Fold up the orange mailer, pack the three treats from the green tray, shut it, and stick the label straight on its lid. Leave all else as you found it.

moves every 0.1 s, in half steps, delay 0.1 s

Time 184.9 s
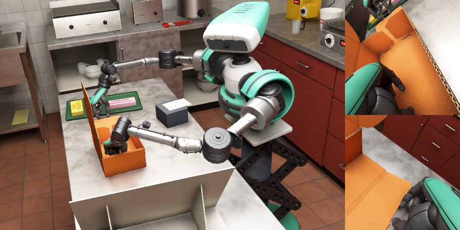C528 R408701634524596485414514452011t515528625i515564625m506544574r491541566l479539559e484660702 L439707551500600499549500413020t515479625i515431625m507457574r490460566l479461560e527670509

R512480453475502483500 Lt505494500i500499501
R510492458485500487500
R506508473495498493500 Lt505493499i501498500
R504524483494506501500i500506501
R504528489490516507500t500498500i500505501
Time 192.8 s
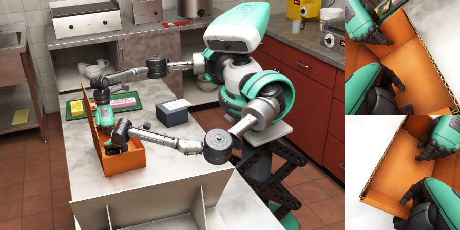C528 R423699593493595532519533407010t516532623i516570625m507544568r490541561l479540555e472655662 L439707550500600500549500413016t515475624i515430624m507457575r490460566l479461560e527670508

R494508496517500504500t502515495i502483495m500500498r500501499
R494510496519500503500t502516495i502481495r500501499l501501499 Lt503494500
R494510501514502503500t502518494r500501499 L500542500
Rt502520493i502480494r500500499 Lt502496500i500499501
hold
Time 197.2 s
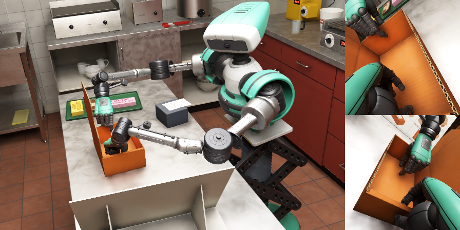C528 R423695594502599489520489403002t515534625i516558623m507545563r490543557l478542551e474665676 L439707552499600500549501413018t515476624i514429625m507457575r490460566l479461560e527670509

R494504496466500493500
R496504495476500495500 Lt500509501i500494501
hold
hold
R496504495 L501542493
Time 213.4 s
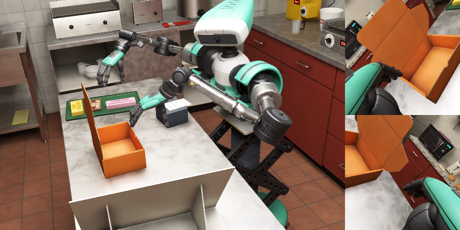C528 R424660640490599487438483423096t515488623i521606624m504606626r487607622l472604602e480652731 L472661539490599502599510489096t515512623i521396625m504394626r487393622l472397603e572653506

hold
L499498507
hold
hold
hold
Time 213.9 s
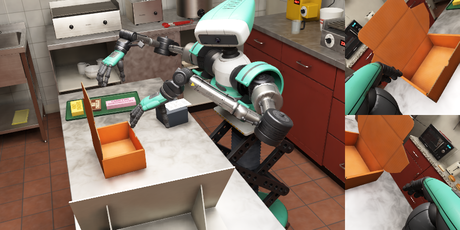C528 R425660639489599487438483423096t515488623i521606624m504606626r487607622l472604602e480652731 L473661538490599502599510489096t515512623i521396625m504394626r487393622l472397603e572653506

hold
hold
hold
hold
hold
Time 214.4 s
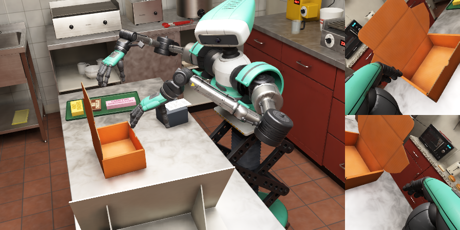C528 R425660638489599487438483423096t515488623i521606624m504606626r487607622l472604602e480652731 L473661538490599502599510489096t515512623i521396625m504394626r487393622l472397603e572653506

hold
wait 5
R468510521501510497500t500505501i500496501m500499499r500499500l500499500
R434522540503518497500t500509501i500492501m500494499r500493500l500495503
R419530549504522494500i500492501m500488500r500488500l500492504
R421530548504522494500t500506500i500494500m500494500
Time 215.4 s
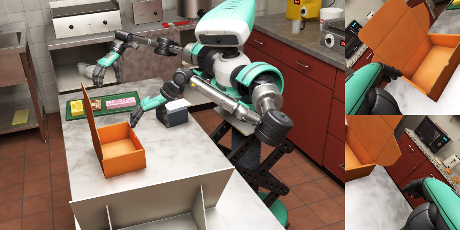C528 R416662644490599489431486429091t515495624i521600625m504602625r487602622l472602604e480652731 L473661538490599503599510489096t515512623i521396625m504394626r487393622l472397603e572653506

R422528547505522496500t500504500i500496500m500494500r500495500l501498501
R422526547505522496500t500508501i500496501m500499500l501498501
R421528548505524496500t500501500i500498500m500498500r500499500l500499500
R421528548505524496500m500499500l500498501
R421528548505522496500
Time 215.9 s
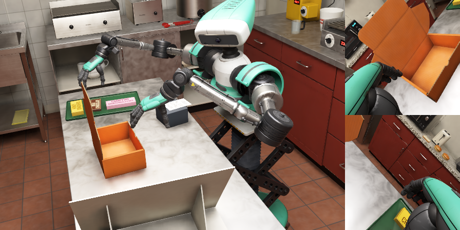C528 R395670657494600494417492444077t515502625i521593626m504595625r487595622l472595607e476654727 L473661538490599502599510489096t515512623i521396625m504394626r487393622l472397603e572653506

R422528547505522496500e478498470
R422528547505522496500e476496465
R421526548503522497500e473496457
R420526546503522497500
R425524544505522498500
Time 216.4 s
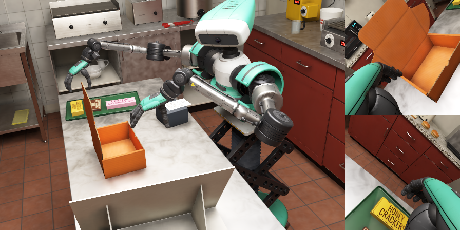C528 R374678670499600498408499462079t515500624i521593625m504594625r487594622l472595607e470654717 L473661538490599502599510489096t515512623i521396625m504394626r487393622l472397603e572652506

R453514527504514500500
R482504510
hold
hold
R500498500500500500500
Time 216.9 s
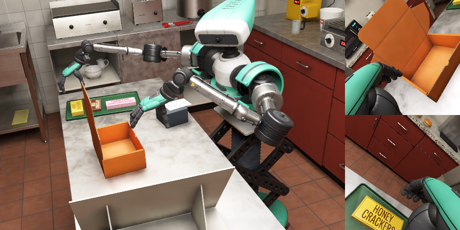C528 R366680675500600500405500469079t515500624i521593625m504594625r487594622l472595607e466653709 L473661538490599502599510489096t515512623i521396625m504394626r487393622l472397603e572652506

hold
hold
R502498499
hold
hold
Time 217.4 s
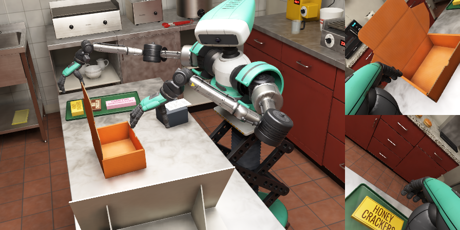C528 R366680674500600500405500469079t515500624i521593625m504594625r487594622l472595607e466653709 L473661538490599503599510489096t515512623i521396625m504394626r487393622l472397603e572652506

R500500500
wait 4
R500506500t500501500i500499500m500498500r500499500l500499500
R503540501500502500500
R503576501500504500500
R503590503500506500500l500499501
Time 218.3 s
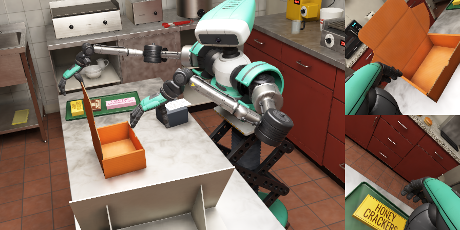C528 R367686674500600500405500470077t515501624i521593625m504593625r487594621l472594607e466655710 L473661538490599503599510489096t515512623i521396625m504394626r487393622l472397603e572652506

R503580501
R503566501
R502554499l500501500
R500532500
hold
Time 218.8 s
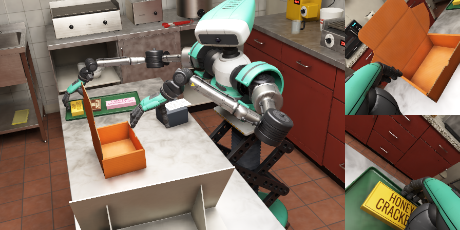C528 R367705674500600500404500472077t515501624i521593625m504593625r487593622l472594607e468662712 L473661538490599503599510489096t515512623i521396625m504394626r487393622l472397603e572652506

hold
Rt500503500i500497500m500497500r500497500l500497501
Rt500509500i500491500m500491500r500491500l500492502
Rt500513500i500488500m500488500r500488500l500488501
Rt500512500i500488500m500488500r500488500l500490500
Rt500511500i500488500m500488500r500488500
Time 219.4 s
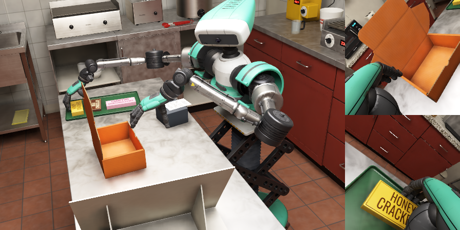C528 R367705674500600500404500472061t515508624i521585625m504585625r487585622l473584611e468663712 L473661538490599503599510489096t515512623i521396625m504394626r487393622l472397603e572652506

Rt500499500i501500500m500501500r500495500
Rt500505500i500500499m500502500r500499500
Rt500511499i500499499m500502499
Rt500512499i500495500m500498500r500498500
hold
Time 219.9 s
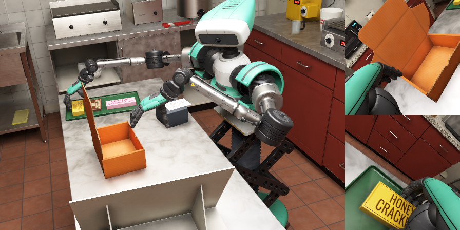C528 R367705675500600500404500472055t516512625i521581625m504581625r487580622l473579609e468663712 L473661538490599503599510489096t515512623i521396625m504394626r487393622l472397603e572652506

Rt500511499i500491500m500495500l500498500
Rt500512499
Rl500498500
Rr501497499
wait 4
R498500501
hold
R500500500
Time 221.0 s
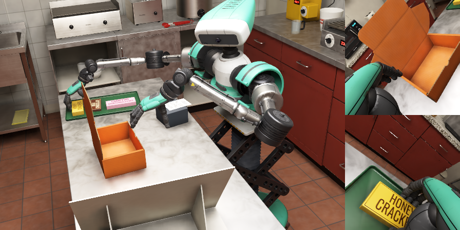C528 R366705675500600500404500472052t516512624i521579626m504579625r488578621l473576609e468663712 L473661538490599503599510489096t515512623i521396625m504394626r487393622l472397603e572652506

hold
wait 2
R500464500e496480502
R502428499
R509412490
R521424478500498500500
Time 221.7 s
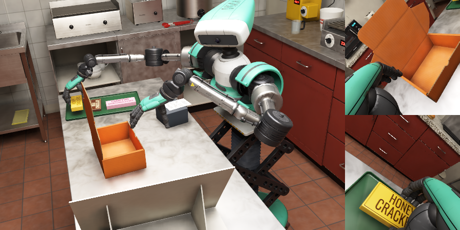C528 R367696674500600500404500472052t516512624i521579626m504579625r488578621l473576609e468660712 L473661538490599502599510489096t515512623i521396625m504394626r487393622l472397603e572653506

R540444461
R557462446500498500500
R568472435
R573476428500498500500
R577480427499498498500
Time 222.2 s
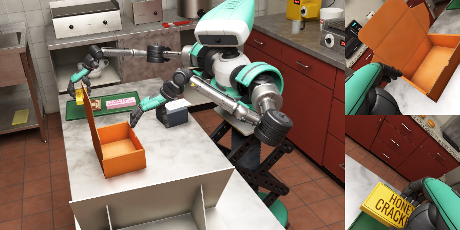C528 R380684661499600500404499471052t516512624i521579626m504579625r488578621l473576609e470657717 L473661538490599503599510489096t515512623i521396625m504394626r487393622l472397603e572653506

R577480427499498498500e502492504
R575480428e499490498
R574478426499498498500e493492490
R576480425e491494484
R577480427
